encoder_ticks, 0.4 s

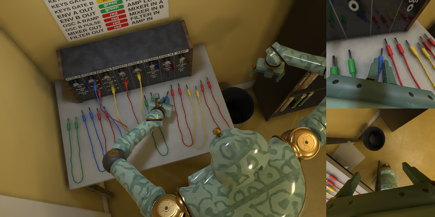R joints 107 77 -118 106 -118 86 -135, 414 -434 924, 0 -1 -100, -66 -75 1, 110. L joints 74 23 -108 82 25 -25 -108, 575 12 817, 55 -53 -64, -68 -73 2, 13. Torso joints 338. Base. Camera 20 225 2227, 34 -12 -93, -46 -89 -6
3270,2921,705,3251,706,3028,516,110,2894,2314,821,2975,2336,1764,823,13,338,0,0,2048

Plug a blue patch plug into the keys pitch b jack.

3270,2921,705,3252,706,3028,516,110,2893,2323,824,2991,2333,1756,826,0,338,0,0,2048
